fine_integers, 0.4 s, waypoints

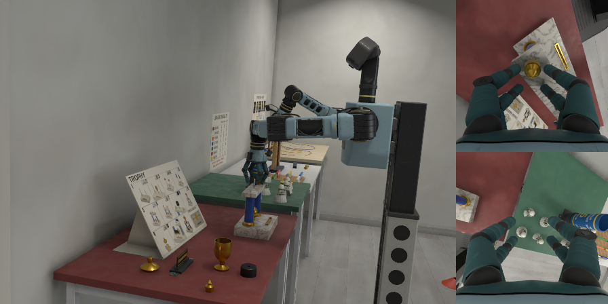R 455 -346 364, 41 -11 -91, 33 -91 25, 48, tips 19 -32 131, 19 32 131, -19 33 131, -19 -33 131. L 470 -72 195, 0 1 -100, -84 55 0, 34, tips 19 25 131, 19 -25 131, -19 -23 130, -19 23 130. Base. Camera 120 1843 587, 24 -96 -14, -97 -25 6
45490,-34555,36404,28409,5649,5763,4841,1863,-3238,13091,1857,3224,13093,-1857,3329,13138,-1857,-3310,13127,47015,-7188,19474,-14919,27620,81,3362,1854,2506,13105,1857,-2476,13122,-1857,-2263,13039,-1857,2256,13039,0,0,0

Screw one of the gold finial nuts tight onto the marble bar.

45477,-34557,36407,28403,5649,5753,4867,1863,-3256,13093,1857,3249,13094,-1857,3297,13134,-1857,-3277,13123,45239,-6981,19744,-25936,17786,7,3350,1854,2456,13099,1857,-2496,13131,-1857,-2443,13112,-1857,2438,13112,11,17,3
